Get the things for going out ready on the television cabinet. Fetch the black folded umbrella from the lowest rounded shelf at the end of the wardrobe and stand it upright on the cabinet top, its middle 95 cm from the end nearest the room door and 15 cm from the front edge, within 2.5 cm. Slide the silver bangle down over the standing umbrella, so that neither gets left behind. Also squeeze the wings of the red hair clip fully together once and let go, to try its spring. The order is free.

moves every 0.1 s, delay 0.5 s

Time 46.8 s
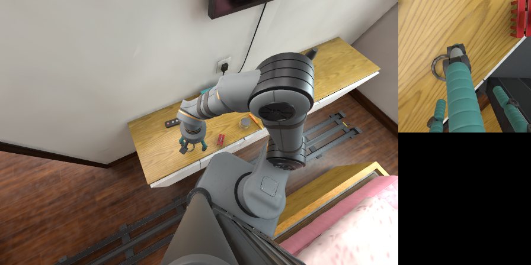C569 R492662300500600500594500534098e531546287

R496503499
hold
R500500500
hold
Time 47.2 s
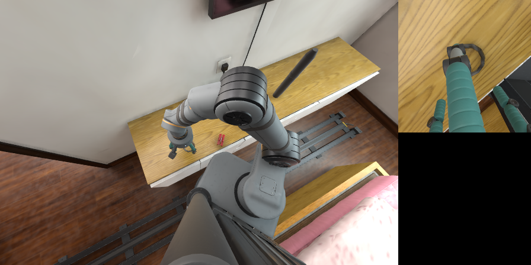C569 R480671297501600500593499537098e518553288

R500502501500502500500
R500505503500506500500
R500509505500511500500
R501512507500515500500
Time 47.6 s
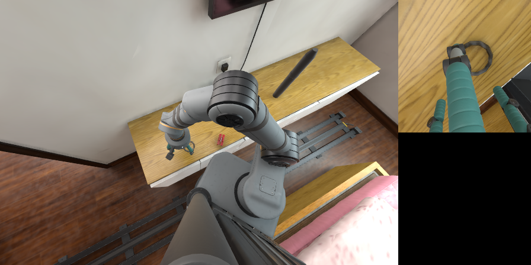C569 R479672297500600500593500536098e517554288

R501514507500514501500
R501514504500509501500
R500512501500504500500
R500510500
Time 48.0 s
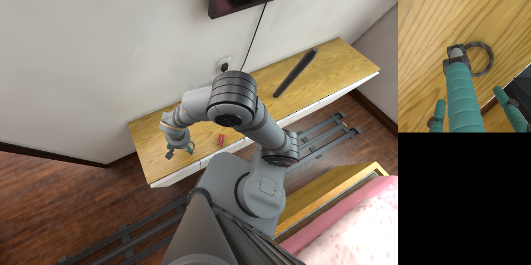C569 R479674298500600500596500528098e516556289

R499506501
hold
hold
R500500500500500500478
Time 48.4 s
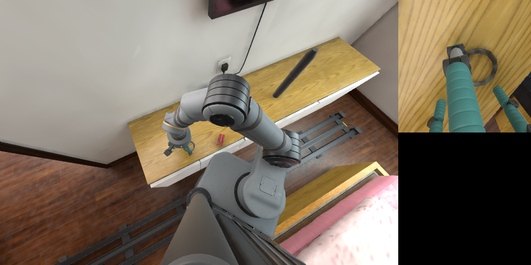C569 R479680300500600500599500513098e514560291

hold
hold
hold
R501500500
hold
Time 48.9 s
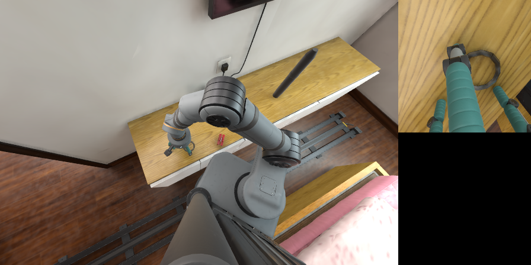C569 R479681300500600500599500513098e513561291

hold
hold
R501501500500500500506
hold
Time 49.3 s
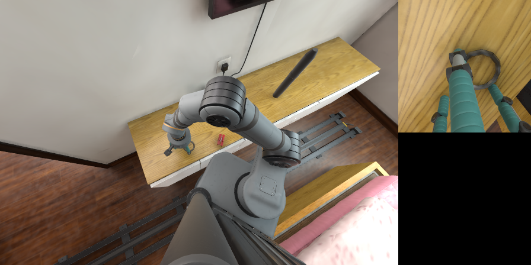C569 R479681300500600500599500513080e513561291

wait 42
R500497500
R501491500
R503480502
R507470505
R514461508
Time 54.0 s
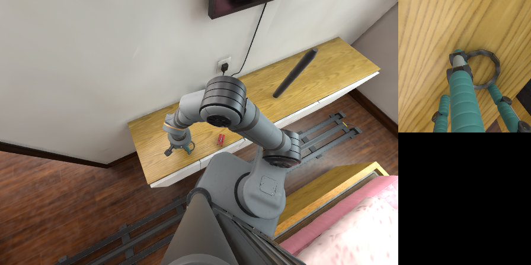C569 R479681300500600500599500513079e513560291

R520456511
R526458515501499498500
R531463518501498497500
R536469521501496496500
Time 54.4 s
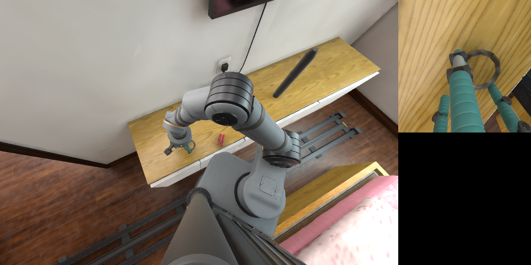C569 R481673301499600500599501514079e519555290

R541473524501495495500
R543476525502495495500
R544477525502495495500
R543476525502495495500
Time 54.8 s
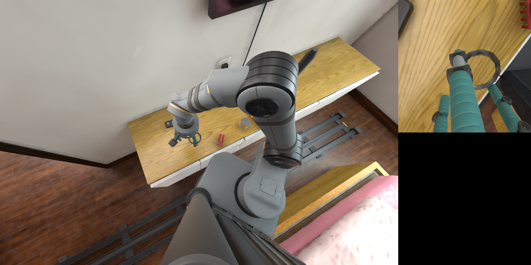C569 R491655307500600501599500515079e534544290

R543476525502494494500
R543476525502494494500
R543476526502495495500
R544475527502495495500
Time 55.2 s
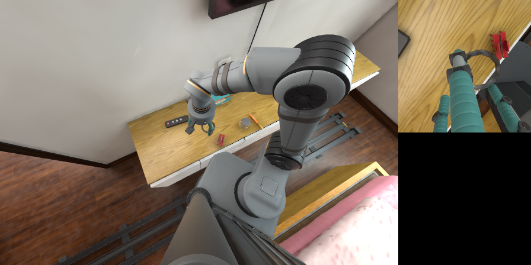C569 R510644317505600503597494523079e548539289

R544476526502494495500
R543476525502494494500
R543476525502495494500
R543476526502495495500
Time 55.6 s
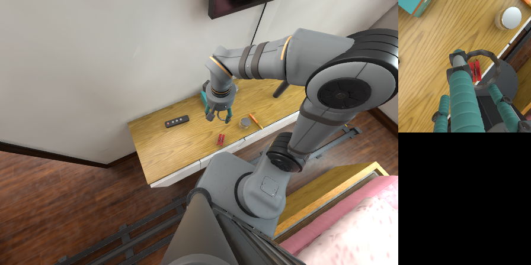C569 R529633328511599507594487530079e560536287

R544476527502494495500
R544475527502494495500
R544475526502495495500
R544475525502495495500
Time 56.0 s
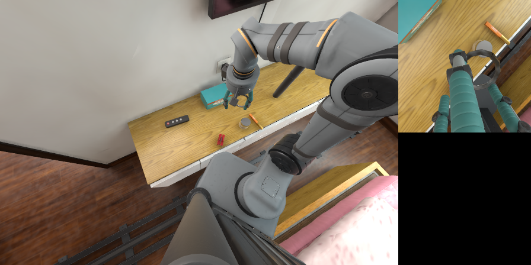C569 R547623339517598510591480538079e567535285

R542476525502495495500
R542476525503495495500
R543476526503495495500
R543477525502495495500
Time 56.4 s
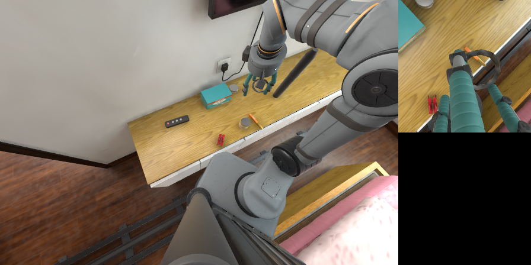C569 R567612350522597514586474545079e572535285

R541480525502495495500
R540485525502496496500
R541490524
R541495524501499498500
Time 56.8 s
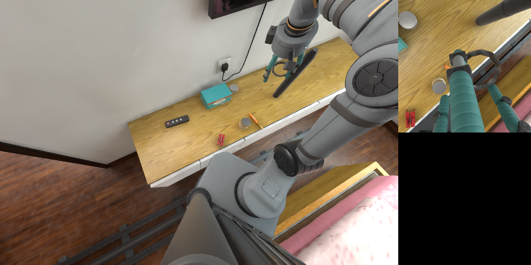C569 R586601361526595519580468551079e576536289

R539498524
R537500523
R534500520
R526500516
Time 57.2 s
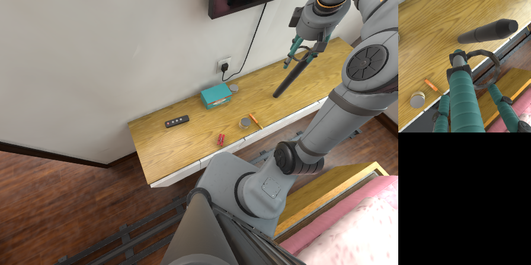C569 R604594371529593521576464555079e580539298

R516500511
R507499506
R502499502501500500500
hold
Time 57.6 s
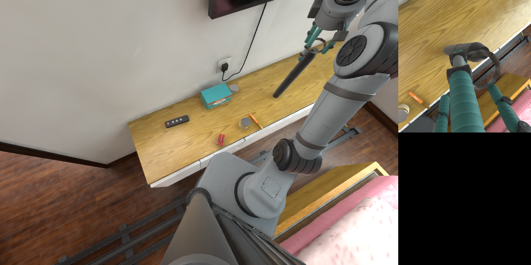C569 R620594380530593521575463555079e586546310

hold
hold
hold
hold
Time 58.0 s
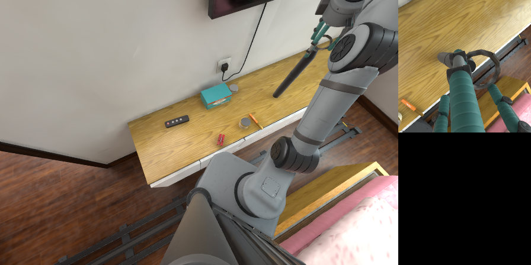C569 R625594383530593522575463555079e588548314

R499500500
hold
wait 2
R500502500
R500506501
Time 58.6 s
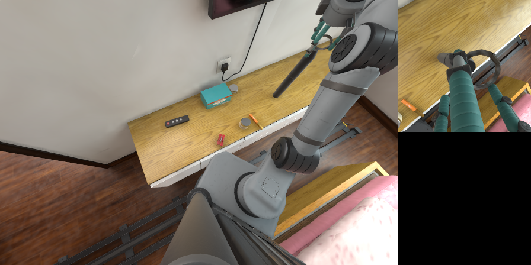C569 R624594383530593522575463555079e588548314

R501511501
R501515501
R501516501500499500500
R500516500e505502495
R500517500
